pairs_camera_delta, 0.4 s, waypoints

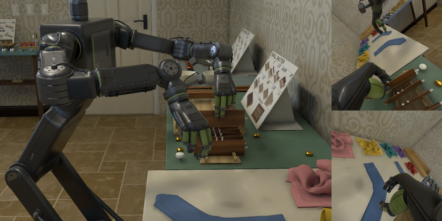R 80 109 1096, 2 95 30, 57 24 -79, 32, tips 15 24 124, 24 70 125, 6 70 125, -10 40 67, -21 39 59. L 187 10 1434, 2 95 31, 1 -31 95, 4, tips 15 -38 125, 24 -56 126, 7 -57 125, -10 -41 57, -21 -40 52. Base. Camera 588, -2 -95 -30

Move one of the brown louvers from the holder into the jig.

R: position x=+0 y=+0 z=+0 rotation rx=-0.1 ry=+0.0 rz=+0.0 grip=+1 thumb thumb_x=+0 thumb_y=+0 thumb_z=+0 index index_x=+0 index_y=+0 index_z=+0 middle middle_x=+0 middle_y=+1 middle_z=+1 ring ring_x=+0 ring_y=+0 ring_z=-1 little little_x=+0 little_y=+0 little_z=+1 | L: position x=-1 y=-29 z=+93 rotation rx=+0.1 ry=-0.4 rz=-0.1 grip=-4 thumb thumb_x=+2 thumb_y=-19 thumb_z=-7 index index_x=-2 index_y=+11 index_z=-4 middle middle_x=-1 middle_y=+8 middle_z=-4 ring ring_x=+0 ring_y=-2 ring_z=-2 little little_x=+0 little_y=-1 little_z=-1 | base forward=+0 left=+0 turn_left=+0.0
